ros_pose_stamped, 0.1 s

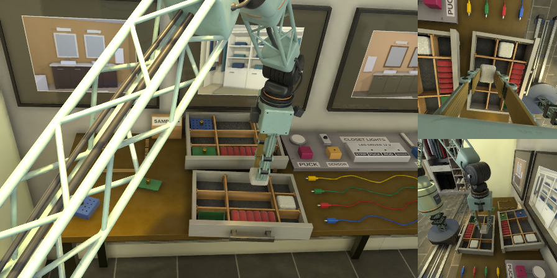R 764 -534 887, -1 2 -100, -100 8 1, 46. Camera -110 -226 1633, 80 -13 -58, -10 -99 7
pose: {position: {x: 0.7636, y: -0.5339, z: 0.8874}, orientation: {x: -0.680, y: 0.734, z: 0.011, w: 0.003}}
gripper: {position: 0.0462}

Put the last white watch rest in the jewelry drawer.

pose: {position: {x: 0.7690, y: -0.5809, z: 0.8854}, orientation: {x: -0.679, y: 0.734, z: 0.002, w: 0.001}}
